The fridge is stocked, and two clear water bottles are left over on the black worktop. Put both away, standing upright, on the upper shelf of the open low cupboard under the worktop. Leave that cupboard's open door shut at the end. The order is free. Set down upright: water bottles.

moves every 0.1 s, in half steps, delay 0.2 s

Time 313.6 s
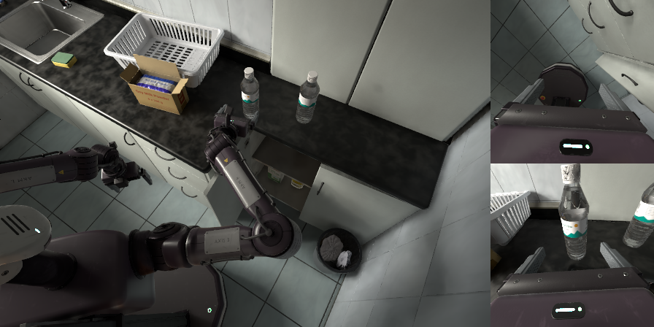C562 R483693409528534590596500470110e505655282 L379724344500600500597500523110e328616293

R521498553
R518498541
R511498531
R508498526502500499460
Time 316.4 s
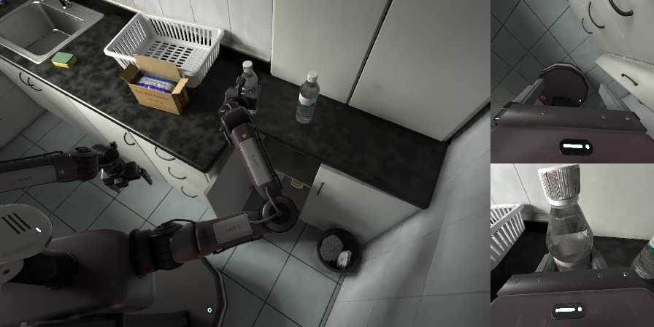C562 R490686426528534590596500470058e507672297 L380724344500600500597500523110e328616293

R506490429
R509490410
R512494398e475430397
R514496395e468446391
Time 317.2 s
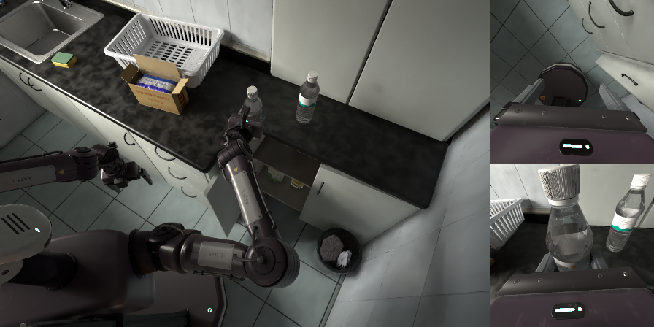C562 R494688390528534590596500470058e497647256 L379724344500600500597500523110e328616293

R507586471500500500500
R506596487500502500500
R503598493
R503600493500502500500e526510553
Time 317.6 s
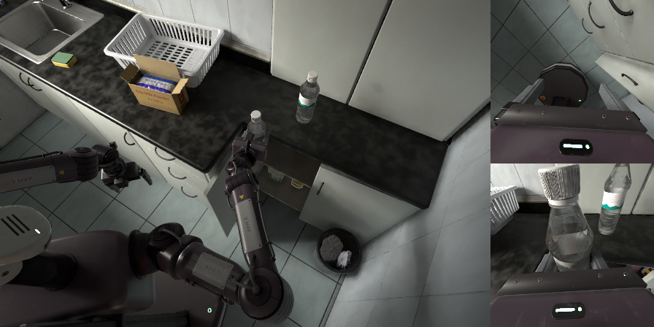C562 R496703383528534590595500470058e498653251 L380724344500600500597500523110e328616293

R506600491500502500500e526514564
R508600490500504500500
R506600491500504500500
R504598492500504500500
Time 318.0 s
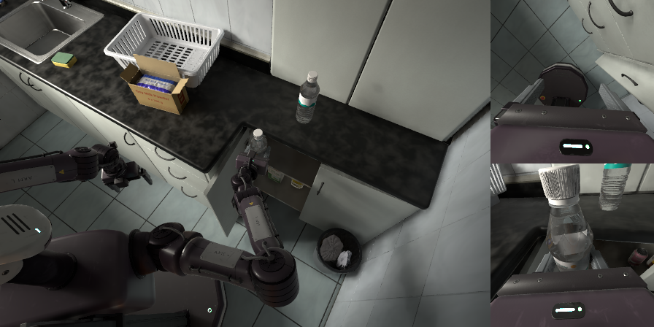C562 R498730381530534589595500468058e504657264 L379724344500600500597500523110e328616293

R504598492501504502500
R506598494503506501500
R508596497502506499500
R513594508500504500500
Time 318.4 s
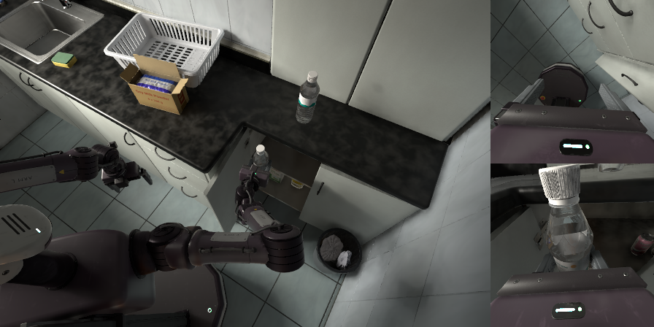C562 R500753380533534588594500465058e509670282 L379724344500600500597500523110e328616293

R518586524500504500500
R529568548500506500500
R538548568500506500500
R543524582501506502500
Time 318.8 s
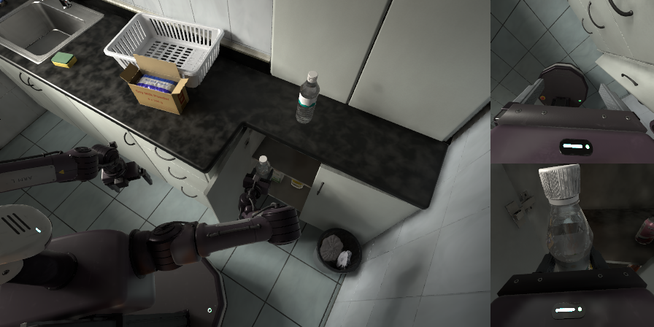C562 R504772384536534587593500462058e507684298 L380724344500600500597500523110e328616293

R544506588
R544496588500504500500
R541496583500504500500
R533498567
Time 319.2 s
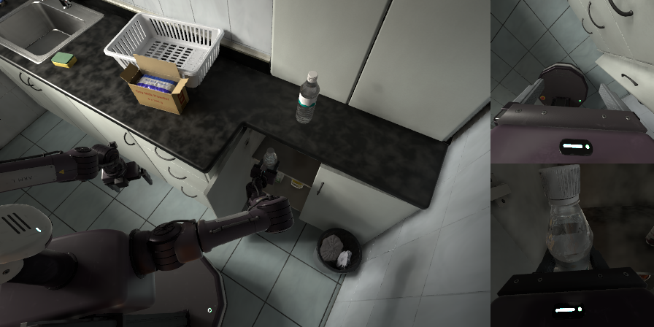C562 R514779406539534586591500459058e504690305 L379724344500600500597500523110e328616293

R526502550500502500500
R521504539
R518506534
R514506524
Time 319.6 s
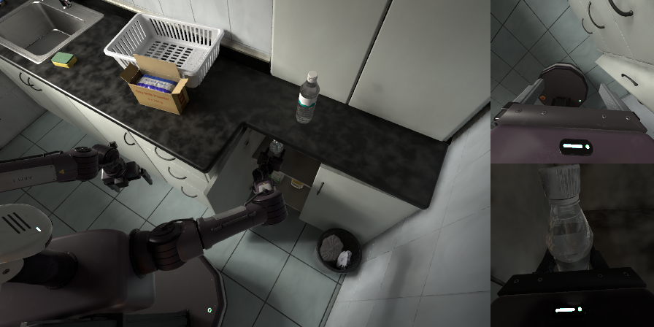C562 R520781419540534585591500458058e500696312 L380724344500600500597500523110e328616293

R509504518e486516522
Re491504518
hold
hold
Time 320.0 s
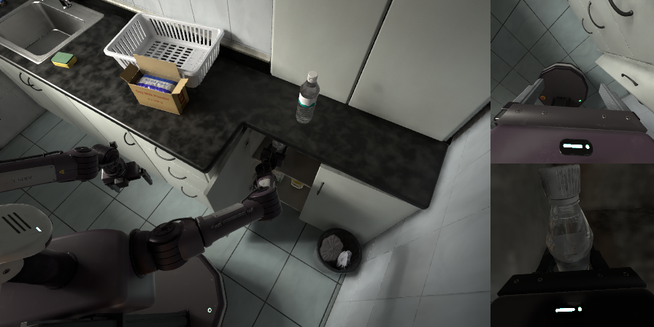C562 R523784423540534585591500458058e498698316 L380724344500600500597500523110e328616293

hold
R499494498
hold
R500494500
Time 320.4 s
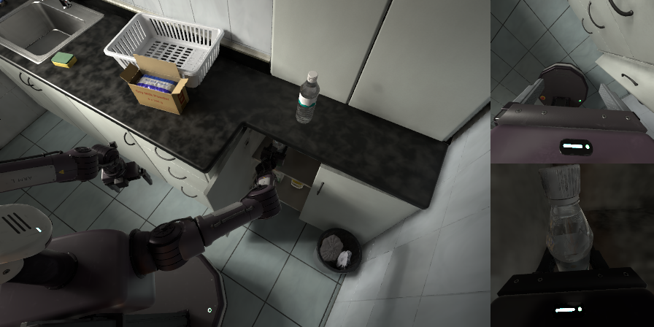C562 R523783423540534585591500457058e498698316 L379724344500600500597500523110e328616293

R500492500
hold
hold
hold
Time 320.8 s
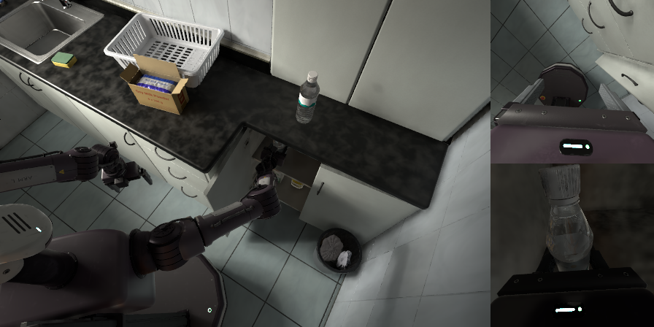C562 R523783424540534585591500457058e498698316 L380724344500600500597500523110e328616293

R499496498
R499498498
R498502497
R498502497
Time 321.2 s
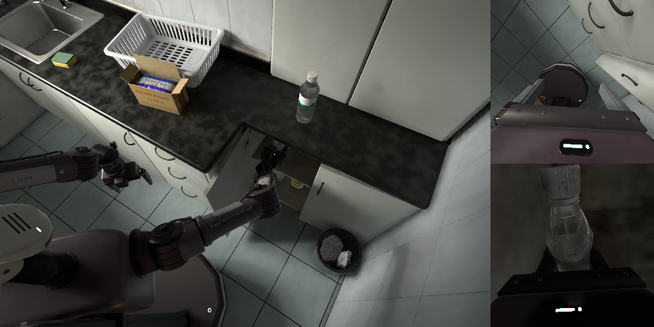C562 R523784424540534585590500457058e497698316 L379724344500600500597500523110e328616293

R498502497
R501502497
R501502497
R498502497
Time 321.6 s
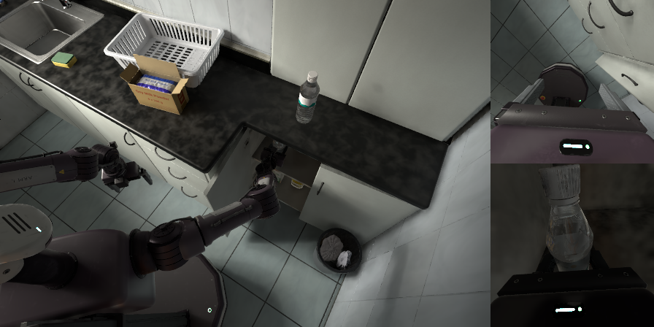C562 R523785423540534585591500457058e497700317 L379724344500600500597500523110e328616293

R499506498
R499496498500500500500
hold
hold
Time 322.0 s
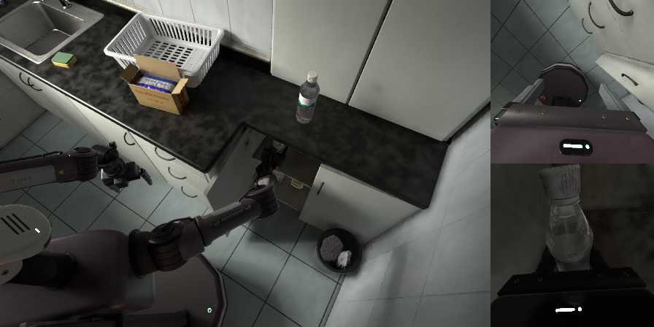C562 R523785423540534585590501457058e496700317 L379724344500600500597500523110e328616293

hold
hold
hold
R498498497499500498526
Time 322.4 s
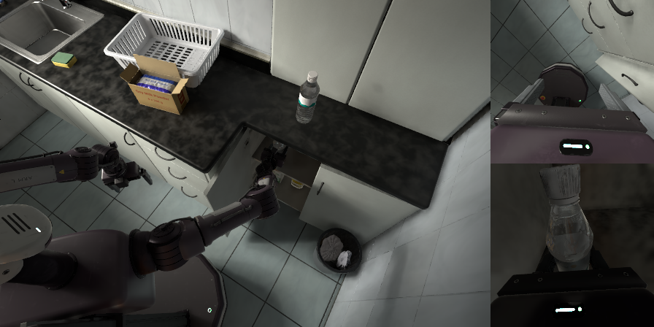C562 R523785423540534585590501457058e497700317 L379724344500600500597500523110e328616293

hold
hold
hold
hold
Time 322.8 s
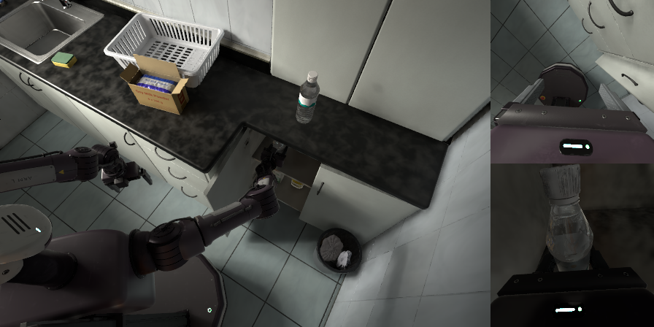C562 R523785423540534585590500457058e496700317 L379724344500600500597500523110e328616293

hold
hold
hold
hold
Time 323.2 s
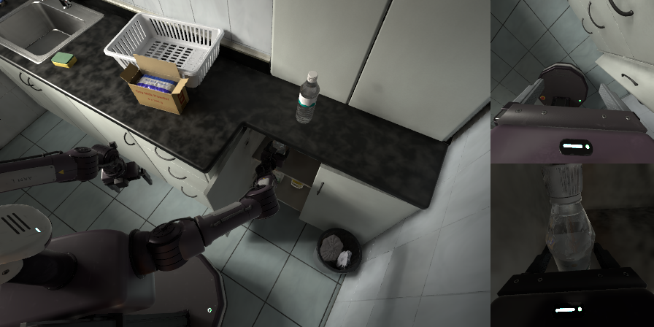C562 R523786423540534585590500457084e497700317 L379724344500600500597500523110e328616293

hold
R495496489
R489496476
R480494456
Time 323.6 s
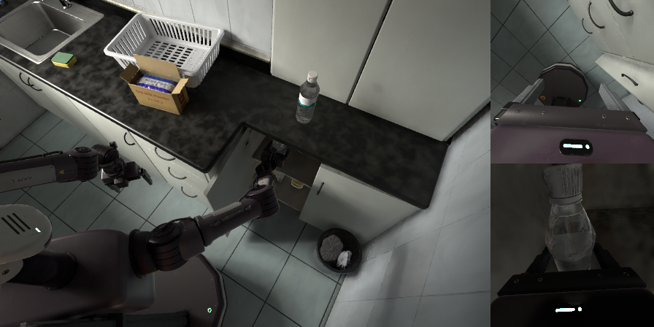C562 R523786423540534585590500457084e497700316 L379724344500600500597500523110e328616293

R471494438500500500526
R465492425
R460490418500502500500
R458486412500504500500
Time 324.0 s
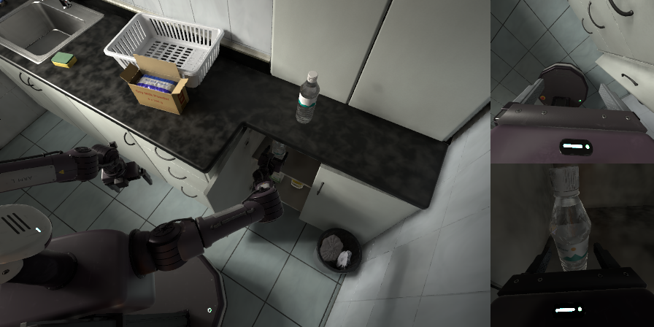C562 R518785412540534585590500457084e501695310 L379724344500600500597500523110e328616293

R458478408502504499500
R460464411502506499500
R465450418501506502500
R473432431500506500500
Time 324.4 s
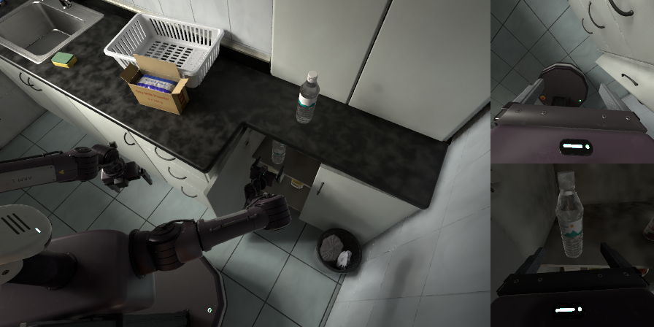C562 R509781392543535584589500455110e505689303 L379724344500600500597500523110e328616293

R484412448502508499500
R493400468502506499500
R500394486502506499500e508442425
R504392492502506499500e502442417
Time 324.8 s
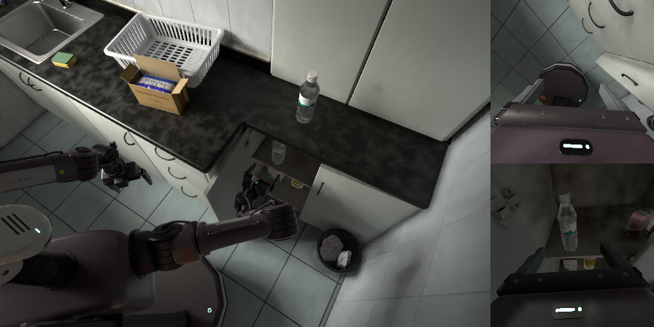C562 R504762378547535581586500449110e508677291 L379724344500600500597500523110e328616293

R506392494e493442411
R507394496500504500500
R507392496501506502500
R507392496
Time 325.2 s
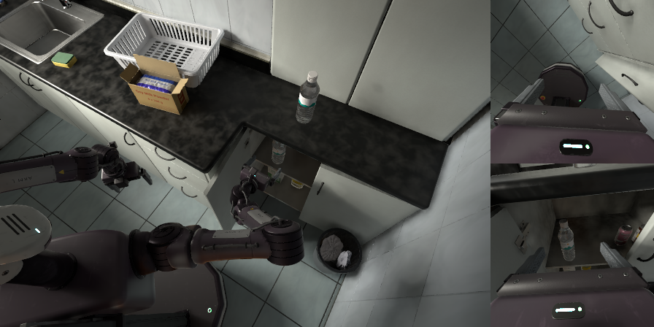C562 R505742377550535579585500447110e507665271 L379724344500600500597500523110e328616293

R506394494500504500500e479498422
R507396493499504498500e484506448
R509396492499504498500e493518468
R510402493
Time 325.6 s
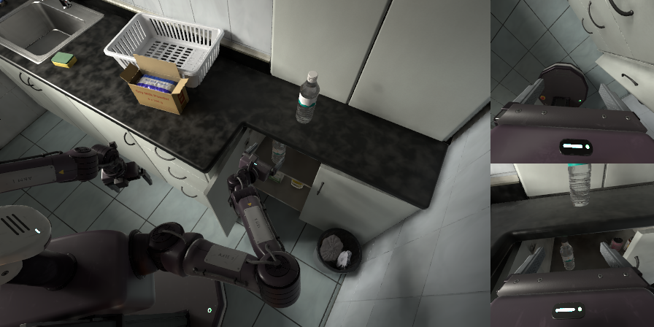C562 R506715377553534578583501444110e503663254 L379724344500600500597500523110e328616293

R513412498498502501500
R524432515498502501500
R540452536
R555474554
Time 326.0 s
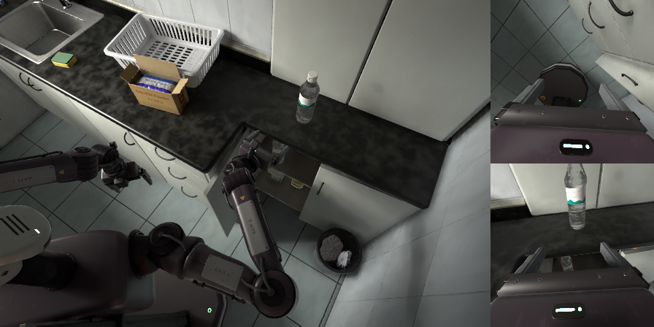C562 R510696377554534577582501442110e503667253 L379724344500600500597500523110e328616293

R563488566
R559496564
R549500552
R532500534
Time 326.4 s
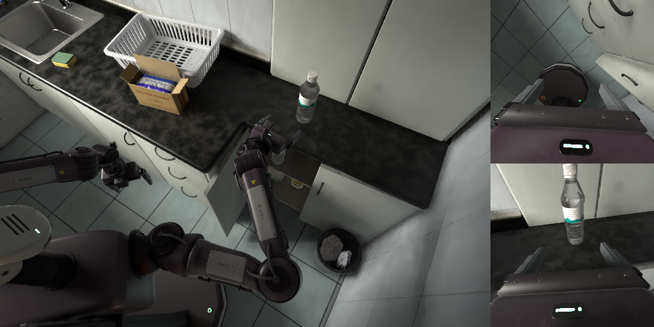C562 R522692389554535577582501442110e506668263 L380724344500600500597500523110e328616293

R518498519
R507498507
hold
R501500497
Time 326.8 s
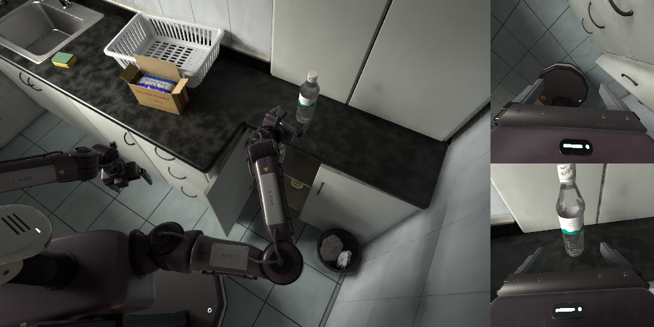C562 R529693397554535577582500442110e507668268 L379724344500600500597500523110e328616293

hold
R499498498500502500500
hold
hold
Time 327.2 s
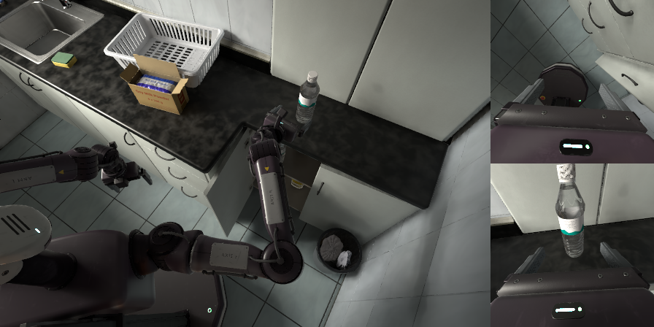C562 R529693397555535576581500442110e507668268 L379724344500600500597500523110e328616293

hold
hold
hold
R498498497
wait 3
R503496505
R511496512
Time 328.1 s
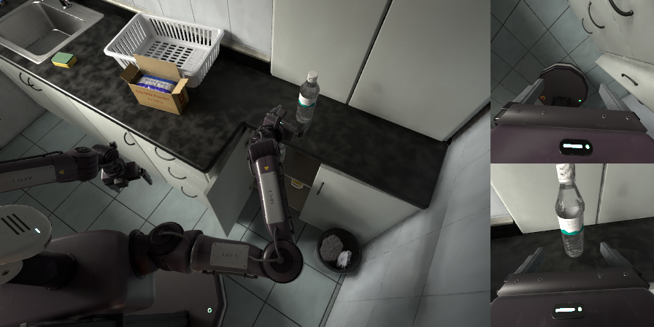C562 R529693397555535576581500442110e507668268 L379724344500600500597500523110e328616293

R521498527
R529496540
R535496549
R537496552
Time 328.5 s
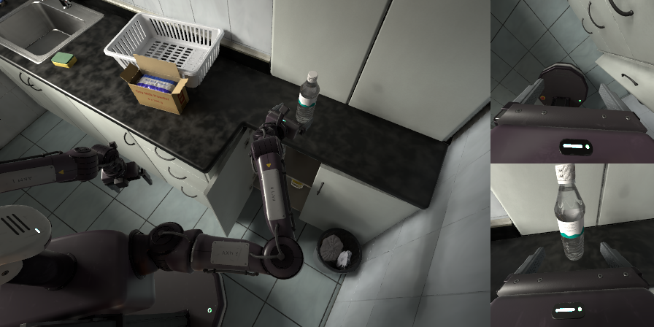C562 R533693402555535576581500442110e508669274 L379724344500600500597500523110e328616293

R533496545
R526496536
R521494527
R516496521502500499460
